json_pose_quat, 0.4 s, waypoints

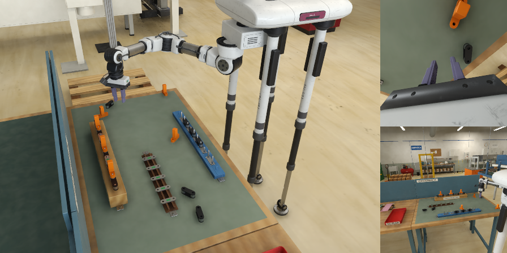R 774 -96 917, -1 1 -100, 77 -64 -1, 32. Base. Camera 990 1348 1738, -31 -76 -57, -93 37 1
{"arm": {"position": [0.774, -0.096, 0.917], "rotation": [0.005, -0.906, -0.423, 0.002], "gripper": 0.032}, "base": [0.000, 0.000, 0.000]}

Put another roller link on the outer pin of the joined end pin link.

{"arm": {"position": [0.819, -0.146, 0.904], "rotation": [0.001, -0.924, -0.382, -0.001]}}
